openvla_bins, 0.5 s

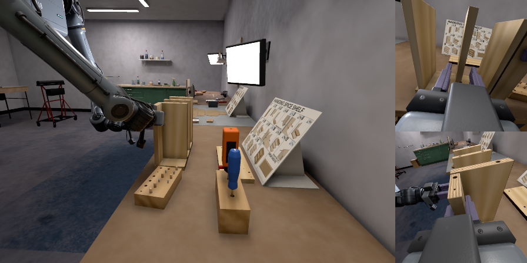R -155 -48 757, 7 -2 100, 100 4 -7, 22. L -184 -32 915, 100 4 -7, -8 28 -96, 45. Base. Camera 1227, 2 -96 -28

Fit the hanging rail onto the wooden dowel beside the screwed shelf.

128 128 127 128 128 128 129 128 128 128 128 128 128 121 128 128 128
